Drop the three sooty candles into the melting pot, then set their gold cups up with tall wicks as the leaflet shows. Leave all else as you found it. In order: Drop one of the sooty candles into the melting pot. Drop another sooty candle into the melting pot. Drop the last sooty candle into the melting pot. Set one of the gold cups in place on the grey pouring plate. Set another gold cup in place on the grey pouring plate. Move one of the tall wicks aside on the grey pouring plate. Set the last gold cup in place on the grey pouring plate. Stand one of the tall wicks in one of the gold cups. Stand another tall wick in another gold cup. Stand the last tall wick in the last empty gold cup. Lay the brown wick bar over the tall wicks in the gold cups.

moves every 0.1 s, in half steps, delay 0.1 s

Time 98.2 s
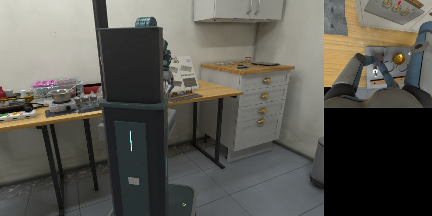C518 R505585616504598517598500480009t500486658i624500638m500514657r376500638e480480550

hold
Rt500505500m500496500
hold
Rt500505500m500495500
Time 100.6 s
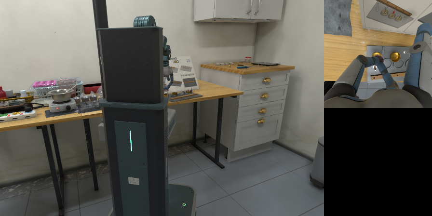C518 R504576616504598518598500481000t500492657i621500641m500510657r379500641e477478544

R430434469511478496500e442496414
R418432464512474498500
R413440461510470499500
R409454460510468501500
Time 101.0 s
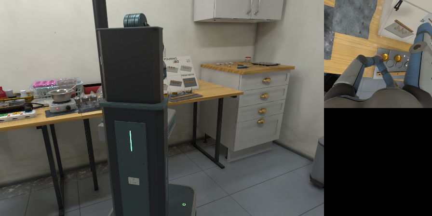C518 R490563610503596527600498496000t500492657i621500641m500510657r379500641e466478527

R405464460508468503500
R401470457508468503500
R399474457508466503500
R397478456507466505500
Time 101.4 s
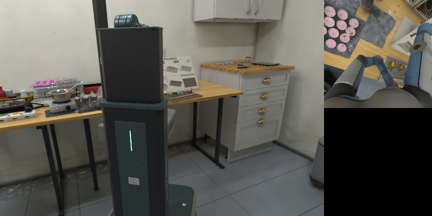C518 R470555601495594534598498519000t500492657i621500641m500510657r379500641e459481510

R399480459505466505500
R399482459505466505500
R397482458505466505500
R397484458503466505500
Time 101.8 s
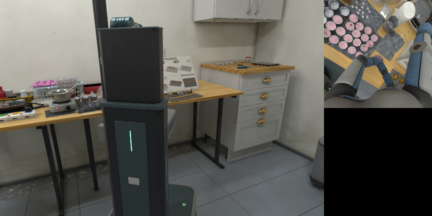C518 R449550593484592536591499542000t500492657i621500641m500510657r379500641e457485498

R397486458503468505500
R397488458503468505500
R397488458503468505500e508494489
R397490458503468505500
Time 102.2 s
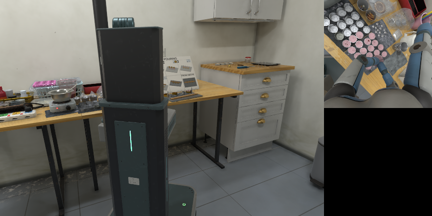C518 R427547584474590534578499562000t500492657i621500641m500510657r379500641e460485492

R397492458503468505500
R397494458503468505500
R397496458501468504500
R397498458501470504500
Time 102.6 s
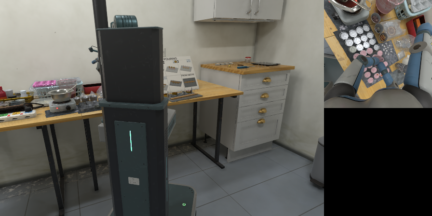C518 R405545575465589529562499578000t500492657i621500641m500510657r379500641e461483493

R397498458501470504500
R397498458502470502500
R397500460502470502500
R397500460501470504500
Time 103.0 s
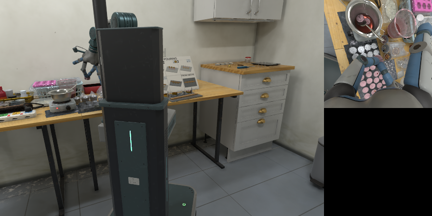C518 R382545566458588521543499590000t500492657i621500641m500510657r379500641e458479500

R399502461501470504500
R402512465499470504500
R411524475499474504500
R429544489499482504500
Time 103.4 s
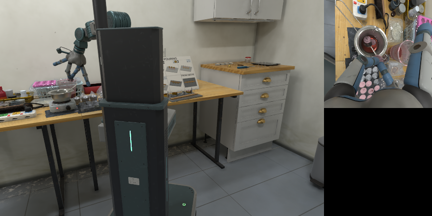C518 R361546557453588512523499597000t500492657i621500641m500510657r379500641e448478508

R447558500499488504500
R466558509
R484548514500498502500
R495526509
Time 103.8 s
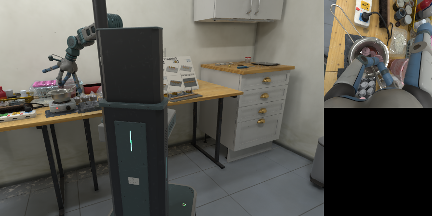C518 R348557556451587506513500599000t500492657i621500641m500510657r379500641e438479515

hold
hold
hold
hold
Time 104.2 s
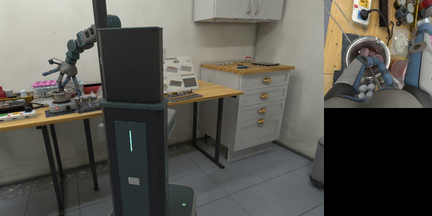C518 R347560557451587506513500599000t500492657i621500641m500510657r379500641e436479517

R502500500
Rt500501500
Rt500501500m500499500
Rt500499500m500501500
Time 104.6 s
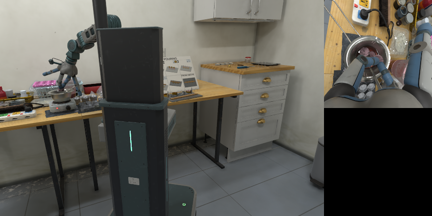C518 R347560557451587506513500599000t500491657i621500641m500510657r379500641e437479517

Rt500497500m500503500
Rt500495500m500504500
hold
Rt500497500i502500498r498500498
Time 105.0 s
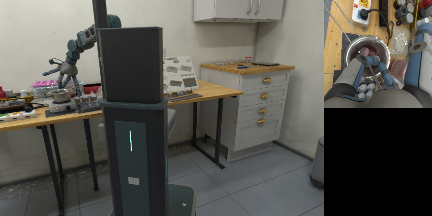C518 R348560557451587506513500599005t500489657i621500641m500512657r379500641e437479517

hold
Rt500499500i502500498r498500498
Ri502500498r498500498
hold
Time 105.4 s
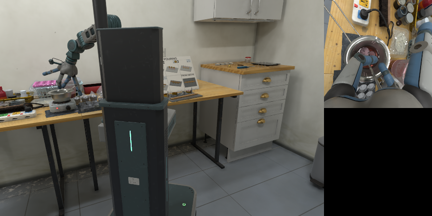C518 R348560557451587506513500599010t500486657i623500639m500514657r377500639e437479517

hold
R505484497500508500500
R509468491500518500500
R518452489502528500500e524494451
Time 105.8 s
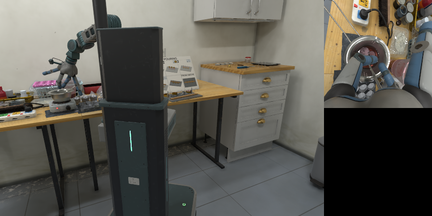C518 R348559557451587507515500599010t500485658i624500638m500514657r376500638e437479516

R527446492502534498500e529494444
R541450498500538498500
R555460508498540500500
R571476523498540502500
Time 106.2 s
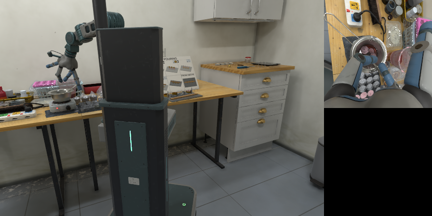C518 R353549555454587519537500593010t500485658i624500638m500514657r376500638e443478506

R584486533498538502500
R595494540498538500500
R600498545498538500500
R600500545496538501500
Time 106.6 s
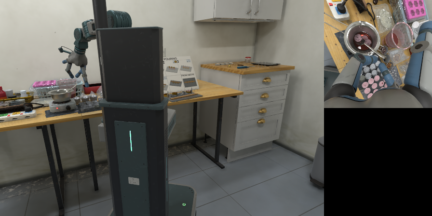C518 R371545562459586530561502579010t500485658i624500638m500514657r376500638e453478498

R600502545496538501500
R600500545496538501500
R598500545498538500500e508510473
R598500545496540499500
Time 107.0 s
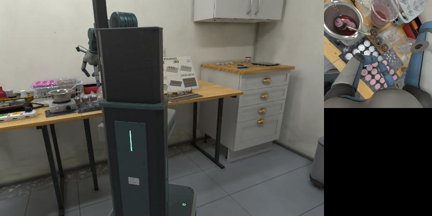C518 R392545572467587537581505559010t500485658i624500638m500514657r376500638e460481492

R598500545496540501500
R600500547496538501500
R598502545496538501500t500501499m500499499
R596502545498538502500t500501500m500499500
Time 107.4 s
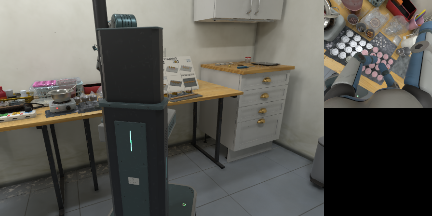C518 R413545581477587543594508534010t500485658i624500638m500514657r376500638e460483489

R596502545498538502500
R596504545495538503500
R594506544495538503500
R594508544495538503500
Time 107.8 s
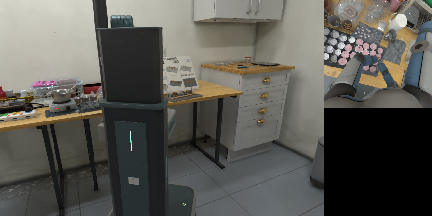C518 R434546591487588546599511507009t500486657i624500638m500514657r376500638e458484491

R594508544497538504500
R592508544497538504500
R592508544497538504500
R591510542497538506500
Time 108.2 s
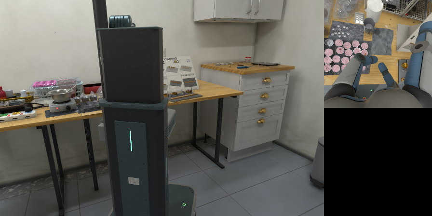C518 R454547600497589545597514479008t500486657i624500638m500514657r376500638e456482499

R591512542497538506500
R589512542497538506500
R589512544497538506500
R589512544497538508500
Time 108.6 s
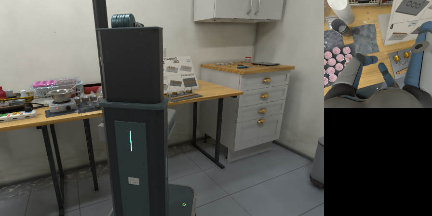C518 R473550609505590542587517453008t500486657i624500638m500514657r376500638e457480511

R587514541497538508500
R587516539497538508500
R585516541497536508500
R587516541497536508500
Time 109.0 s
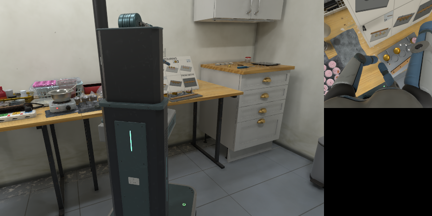C518 R492553617511592537569520430008t500486657i624500638m500514657r376500638e463478526

R585516541497536508500
R585518541497538508500
R585520541497538506500
R583524541495536505500
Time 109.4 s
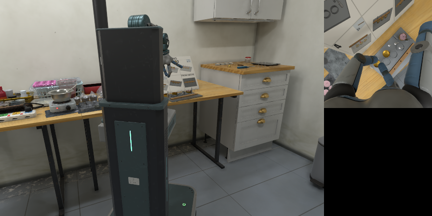C518 R510557626514594530546521414008t500486657i624500638m500514657r376500638e473478542

R581530538491536505500
R577540538489534504500
R573548537485534504500
R567554536482532501500
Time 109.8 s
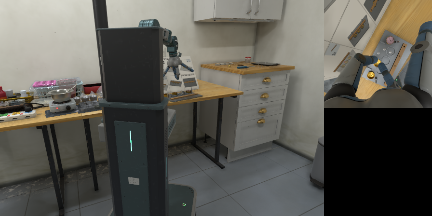C518 R527563634517596520521516404008t500486657i624500638m500514657r376500638e485483558

R560558533480528501500
R547548525484522500500
R532534517488516500500
R515516508
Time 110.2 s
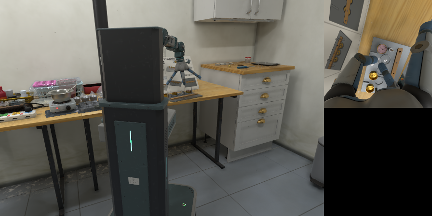C518 R540574640518598503500503400008t500486658i624500638m500514657r376500638e496494576

hold
hold
hold
hold
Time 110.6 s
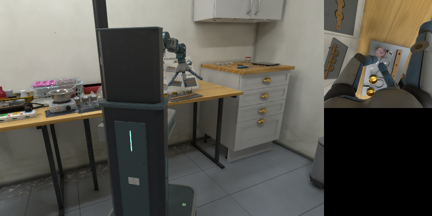C518 R542576641518598500497500400008t500486657i624500638m500514657r376500638e498497580

hold
R510510499
R522522499
R526532500
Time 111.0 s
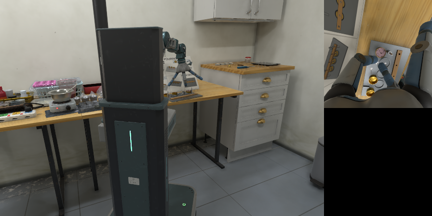C518 R543577641518598500497500400008t500486658i624500638m500514657r376500638e498497580

R522534499
R514534500
R510528499
hold
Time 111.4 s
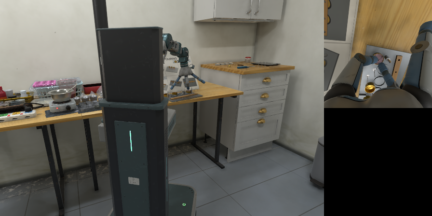C518 R547584641518598499497500400008t500486658i624500638m500514657r376500638e502500582

R500504500
hold
Rt500505500m500495500
hold
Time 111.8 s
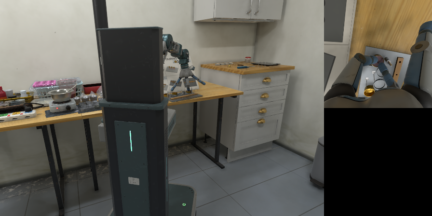C518 R548586641518598500497500400008t500486658i624500638m500514657r376500638e502500582

Rt500505500m500495500
Rt500503500
Rt500501499i499500501m500498499r501500501
Ri498500502m500498498r502500502
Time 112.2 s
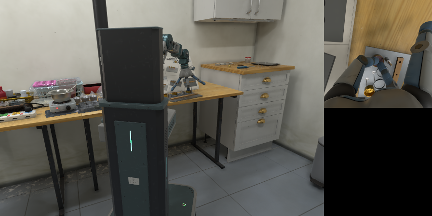C518 R548586641518598500497500400000t500491658i624500638m500510658r376500638e502500582

hold
Ri498500502r502500502
hold
hold
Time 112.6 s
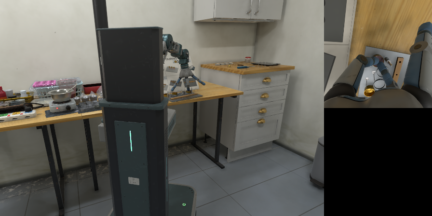C518 R548586641518598500497500400000t500491657i622500640m500509657r378500640e502500582

R500482500
R500464500
R502458500
R502464500
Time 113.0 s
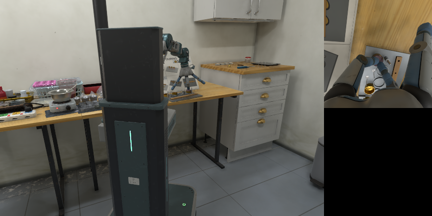C518 R548582641518598500497500400000t500491657i621500641m500509657r379500641e502499581

R500478500
hold
hold
hold
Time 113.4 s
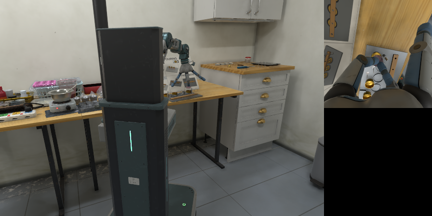C518 R548577641518598500497500400000t500491657i621500641m500509657r379500641e502498580

hold
hold
hold
Re508494499
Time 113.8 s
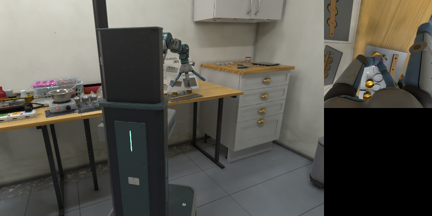C518 R548577641518598500497500400000t500491657i621500641m500509657r379500641e502498581

hold
R495490495504496501500
R479474489510490499500
R463456480516480500500
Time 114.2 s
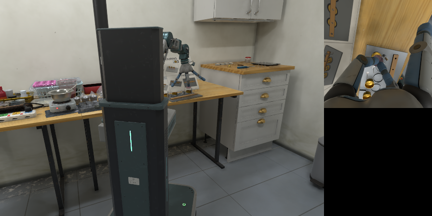C518 R547577640518598501498501400000t500491657i621500641m500509657r379500641e502496579

R450446472520474501500
R440442467522470501500
R434444466520468501500
R430454465516464500500
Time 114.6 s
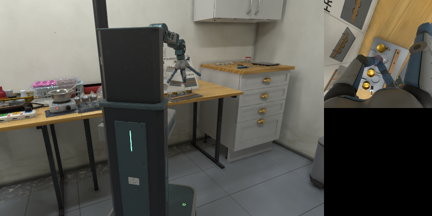C518 R538567636516597517515515402000t500491657i621500641m500509657r379500641e493485564

R428462465512464498500
R425470462510464498500
R423476462507462497500
R423482462505462495500
